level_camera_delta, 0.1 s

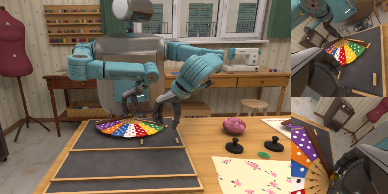R -75 328 797, 0 100 0, -82 0 58, 22, tips 15 29 124, 24 65 126, 7 66 126. L 72 281 576, 0 100 -1, 72 -1 -69, 42, tips 15 -18 124, 21 -75 125, 4 -75 125. Base. Camera 385, 0 30 95, 100 1 0

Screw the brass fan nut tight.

R500500501500445500499t500500501i500500500m500500500 L500500500500500500501t500500500i500500500m500500500 B500500500
